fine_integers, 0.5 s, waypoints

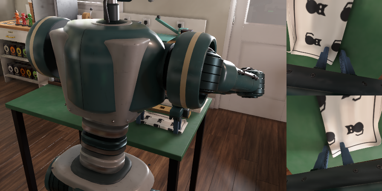R 433 -78 17, 1 0 -100, 100 1 1, 29. L 433 109 17, 3 0 -100, -100 -1 -3, 28. Base. Camera -522 -348 634, 82 38 -42, 43 -90 2
43267,-7756,1695,22040,22199,108,2894,43250,10912,1654,-22145,21893,-326,2806,0,0,0

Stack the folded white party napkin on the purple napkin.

43240,-7761,1168,22040,22184,112,2894,43224,10917,1145,-22143,21887,-331,2806,-14,-8,0
